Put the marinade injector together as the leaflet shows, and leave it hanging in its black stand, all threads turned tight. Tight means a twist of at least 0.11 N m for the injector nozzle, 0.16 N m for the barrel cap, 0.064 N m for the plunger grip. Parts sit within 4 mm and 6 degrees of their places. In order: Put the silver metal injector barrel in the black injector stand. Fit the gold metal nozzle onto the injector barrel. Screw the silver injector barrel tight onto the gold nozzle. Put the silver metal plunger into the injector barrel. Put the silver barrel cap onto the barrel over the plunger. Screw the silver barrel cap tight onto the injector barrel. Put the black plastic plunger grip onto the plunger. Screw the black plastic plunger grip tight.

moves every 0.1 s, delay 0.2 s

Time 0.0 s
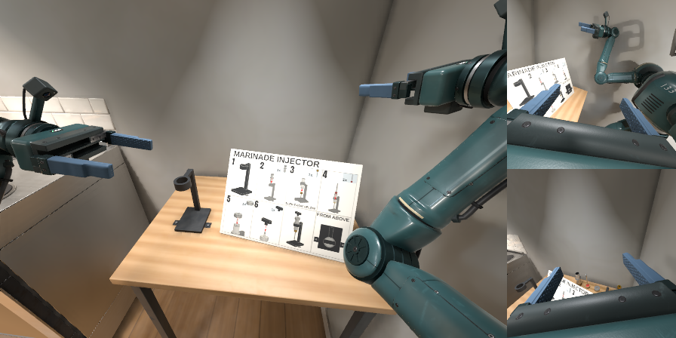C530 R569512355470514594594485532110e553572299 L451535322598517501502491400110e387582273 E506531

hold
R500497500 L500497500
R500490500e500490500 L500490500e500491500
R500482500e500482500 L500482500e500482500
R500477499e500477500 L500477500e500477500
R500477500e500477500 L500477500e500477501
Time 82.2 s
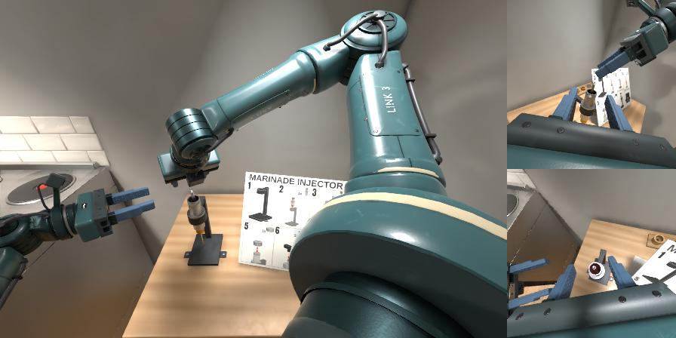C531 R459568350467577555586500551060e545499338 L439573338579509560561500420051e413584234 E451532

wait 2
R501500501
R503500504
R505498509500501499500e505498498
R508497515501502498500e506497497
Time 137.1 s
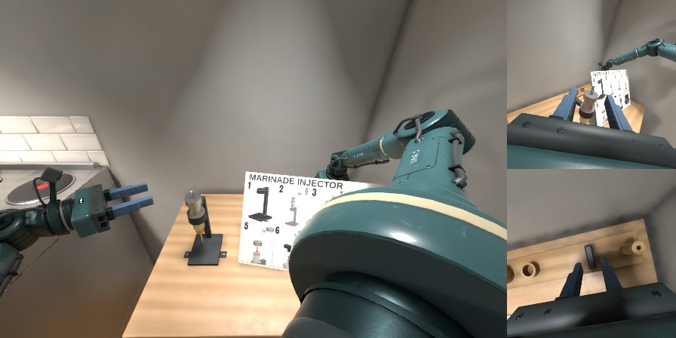C531 R577629414499593538600500502033e585534333 L439570338579509560561499420050e412583234 E451532

hold
R499509503
R498518507500499500500
R498522508
R499519508
R499514506
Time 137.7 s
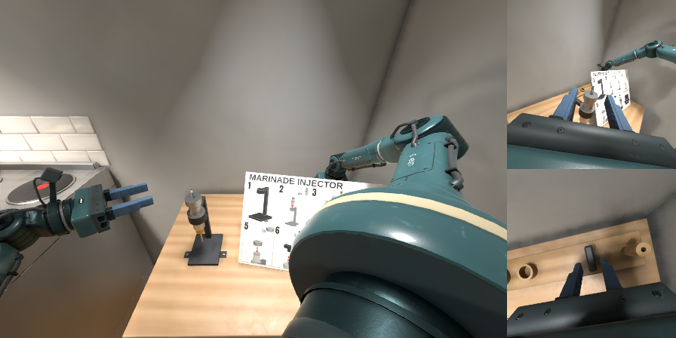C531 R577633415499593537600500502033e585538334 L439570338579509560561499420050e412583234 E451532

R499509504
R500505502
hold
hold
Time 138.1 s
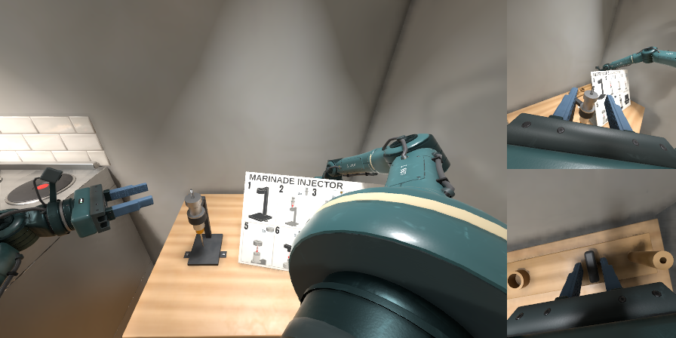C531 R577639418499593537600500502033e583547336 L439570338579509560561499420050e412583234 E451532

R500500500500500500467
hold
hold
hold
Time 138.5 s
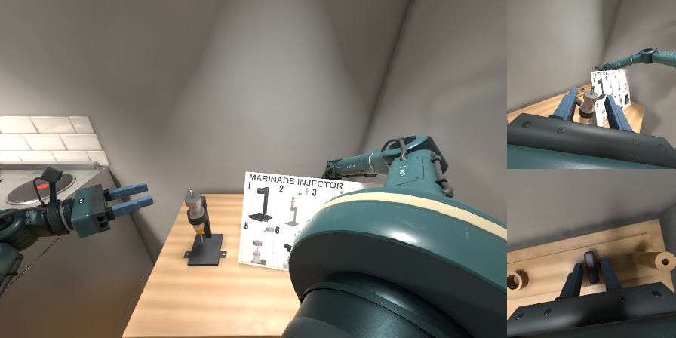C531 R577640418499593537600500502025e583547336 L439570338579509560561499420050e412583234 E451532

hold
hold
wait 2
R500485500500499500500
R498468499500497500500
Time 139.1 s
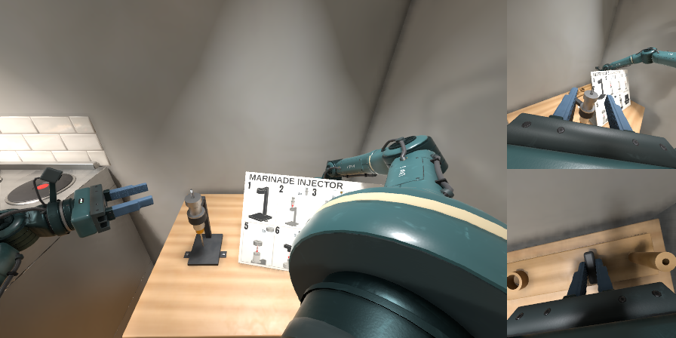C531 R577640418499593537600500502017e583547336 L439570338579509560561499420050e412583234 E451532

R491456496500491500500
R483453492500484500500
R477452489499479500500e508466486
R474451487499476500500e510472483
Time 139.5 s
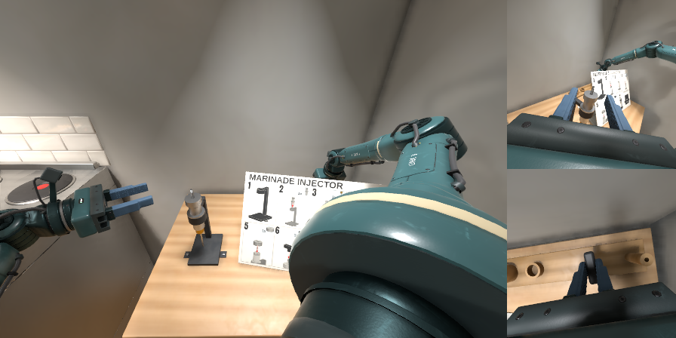C531 R573623417495593538599499515017e585532333 L439570338579509560561499420050e412583234 E451532

R473450486499474501500
R473449486500473501500
R473450486500474501500
R473450486499474501500
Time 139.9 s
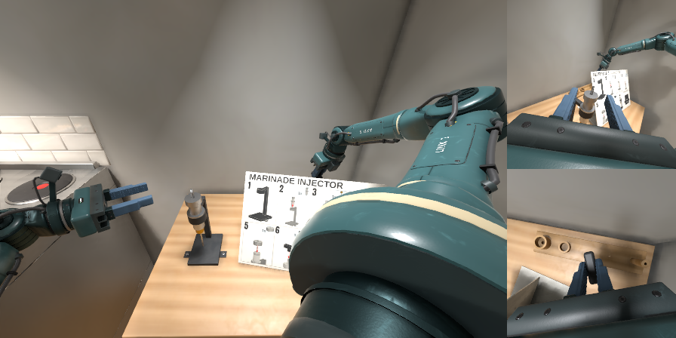C531 R563604411483593533589499546017e588523328 L439569338579509560561499420050e412583234 E451532

R471451485499473500500
R468454483500472500500
R464459480500471501500
R460464477499471501500
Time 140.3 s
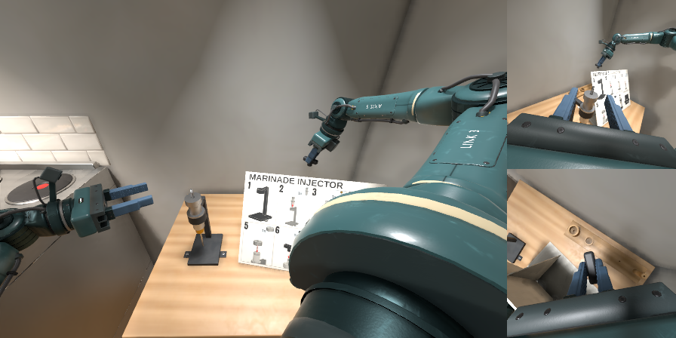C531 R551583405472593524565499576017e591517322 L439569338579509560561499420050e412583234 E451532

R455476474499471500500
R452486473499472500500
R450494472499473501500
R451498472500474501500
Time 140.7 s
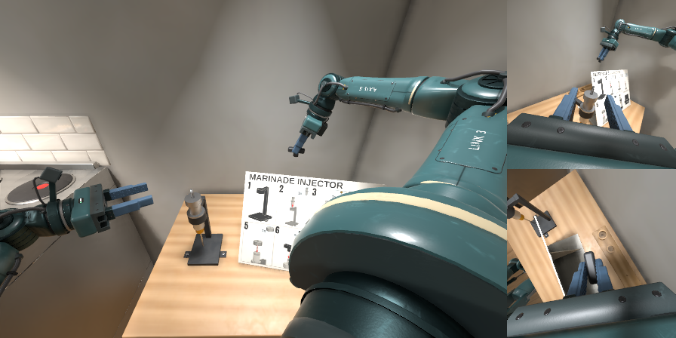C531 R531569393465593508522500598017e590519324 L439569338579509560561499420050e412583234 E451532

R456500474500477501500
R462500478500481501500
R466500480499483500500e485513517
R468500481499483500500e483492512
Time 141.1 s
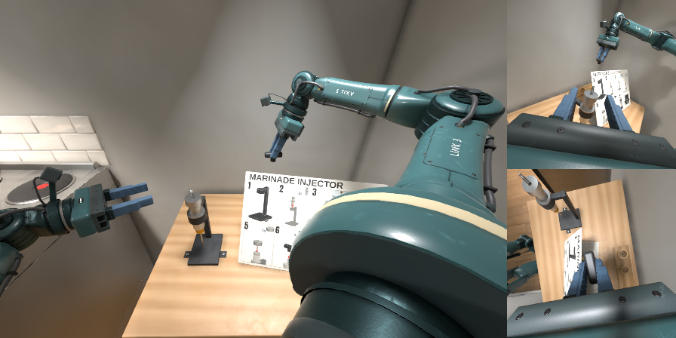C531 R514569383463593497490500600017e586524330 L439569338579509560561499420050e412583234 E451532

R467500481500483501500e481476507
R465498480500482501500
R459497476500479501500
R453496473500476501500
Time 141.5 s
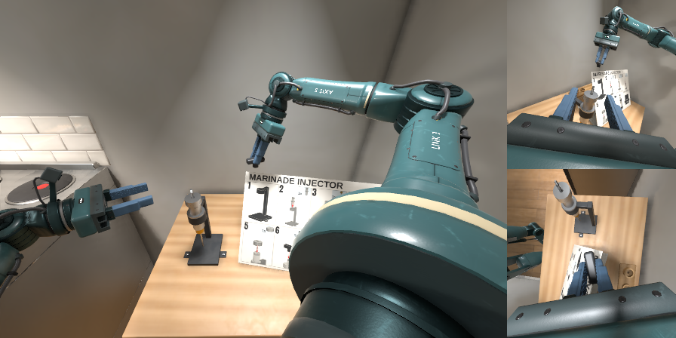C531 R500569374466593487465500594017e579522335 L439569338579509560561499420050e412583234 E451532

R451496472500475501500
R451494472500475501500
R451493472500475501500
R453494474500476501500
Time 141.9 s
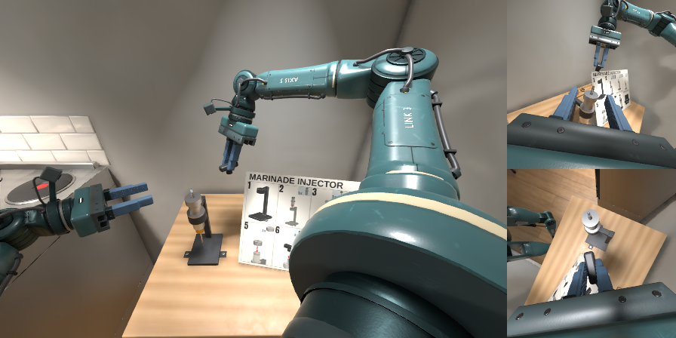C531 R477567361474593474431501572017e558508340 L439569338579509560561499420050e412583234 E451532

R460497477499479501500e458496506
R469501482499483501500
R483508490500491501500
R494511497
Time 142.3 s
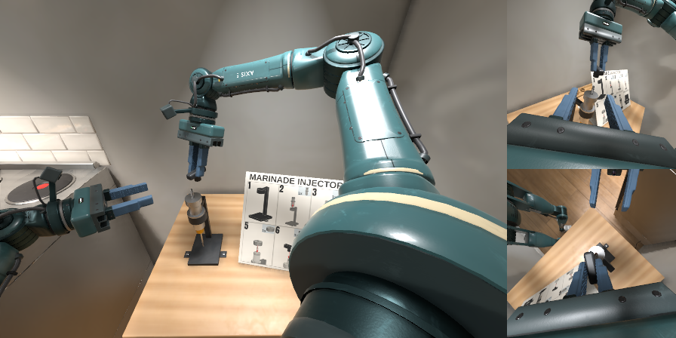C531 R462567351483593467413501549017e543505342 L439569338579509560561500420050e412583234 E451532

R499507500
R500503501500500500500
R500500500
hold
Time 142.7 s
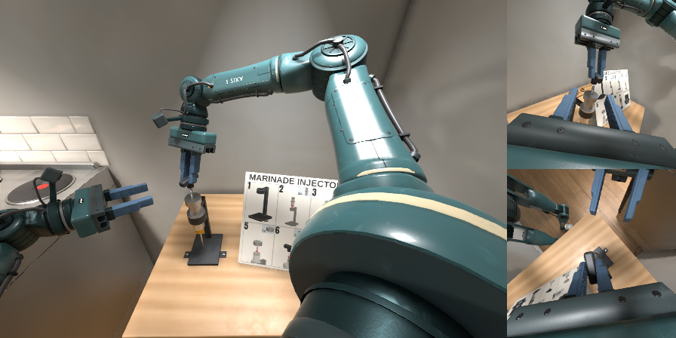C531 R459570350483593466411500545017e537506343 L439570338579509560561499420050e412583234 E451532

hold
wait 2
R499502499
R499503498
R500504498
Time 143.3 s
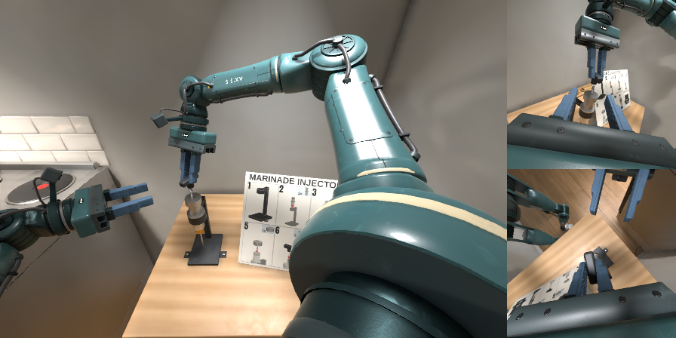C531 R459570350484593466411501545017e537506343 L439570338579509560561499420050e412583234 E451532

R500504499
R500504500
R500504500
R500504500
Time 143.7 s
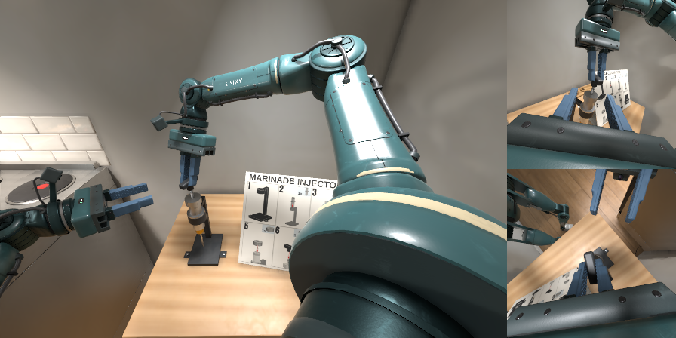C531 R458572349484593466411501545017e537506343 L439569338579509560561499420050e412583234 E451532

R500504500
hold
hold
R500500500500500500540
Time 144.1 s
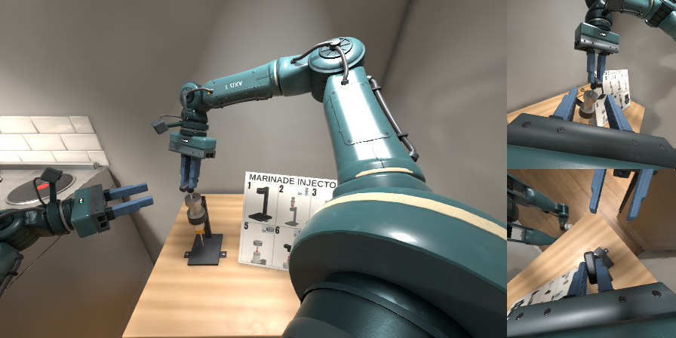C531 R458573349484593466411500545017e537507343 L439569338579509560561499420050e412583234 E451532

R500500500500500500540
R500500500500500500540
R500500500500500500536
hold
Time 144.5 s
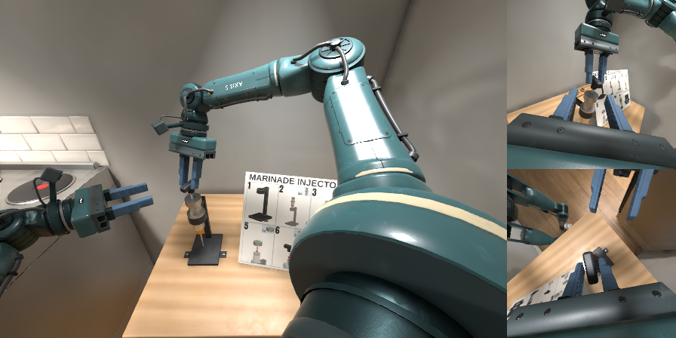C531 R458573349484593467411500545032e537507343 L439570338579509560561499420050e412583234 E451532

hold
hold
hold
hold
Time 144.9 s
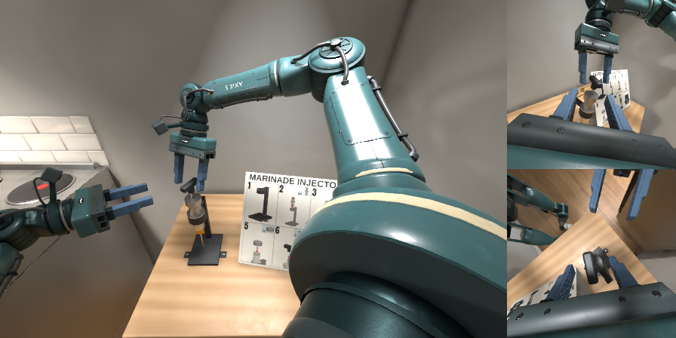C531 R458573349484593467411500545068e537507343 L439570338579509560561499420050e412583234 E451532

R500500500502493499500
R501500500507482498500
R501501501512472497500
R501501502516465497500
